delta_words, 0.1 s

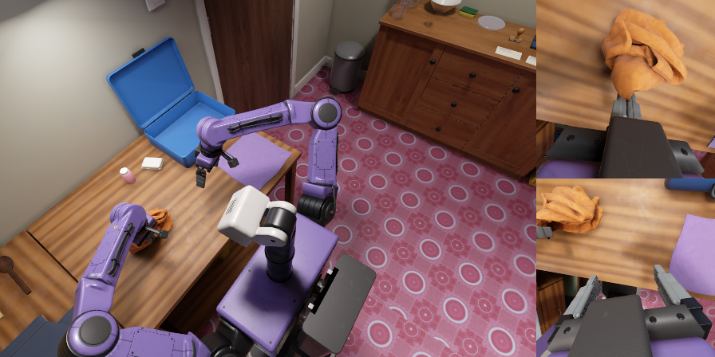R -236 850 593, -26 96 -4, 32 13 94, 94. L -442 968 408, -10 99 12, 47 -6 88, 6. Base. Camera 1085, -3 83 55, 100 3 0

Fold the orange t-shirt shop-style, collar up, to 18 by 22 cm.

R right 13 up 14 away 10 ccw 7 tipleft 8 L left 4 up 59 away 8 tipaway 4 tipleft 3 close 3 B500500500
